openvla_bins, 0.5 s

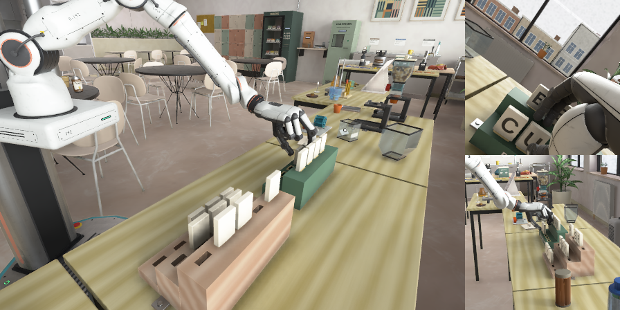R 221 -22 829, 37 91 16, 75 -20 -63, 41, tips 21 34 176, 34 97 178, 9 97 178, -14 58 88, -31 56 79. Base. Camera 418, 2 -90 -43

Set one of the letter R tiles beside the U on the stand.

100 103 95 126 130 128 75 128 129 128 128 128 128 128 128 128 128 128 130 128 128 131 128 128 128
